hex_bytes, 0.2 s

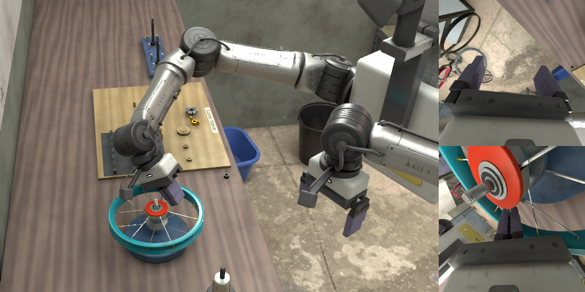R -62 895 999, 56 80 -21, -72 60 35, 2. L 230 690 748, 0 100 0, -64 0 77, 94. Base. Camera 1830, 3 60 80, 100 -5 0

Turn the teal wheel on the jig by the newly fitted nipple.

8007F180B81D842829E70800800800800800800000800800800
